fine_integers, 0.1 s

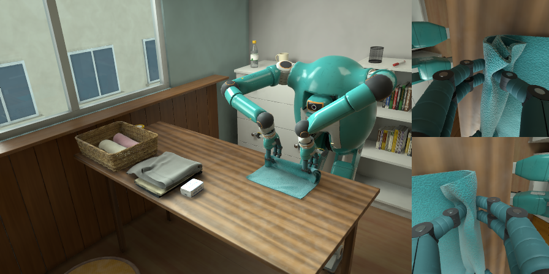R 373 -97 815, -39 1 -92, -92 5 39, 8, tips 0 -26 145, 12 -1 146, -12 0 146. L 375 84 819, -40 1 -92, 92 -3 -40, 7, tips 0 24 144, 12 0 146, -12 0 146. Base. Camera 1623 623 1557, -67 -62 -40, -66 75 -6
37253,-9728,81511,19541,-20498,-4106,828,0,-2577,14479,1152,-62,14583,-1152,-15,14632,37510,8400,81857,-20222,-19608,4119,719,0,2437,14434,1152,-23,14635,-1151,39,14632,0,0,0

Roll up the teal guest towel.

37941,-9803,81979,18708,-19620,-5393,0,0,-1669,14289,1151,-778,14246,-1152,-755,14270,38283,8437,82326,-19330,-18749,5340,6,0,1547,14189,1152,723,14263,-1152,854,14220,1,9,0
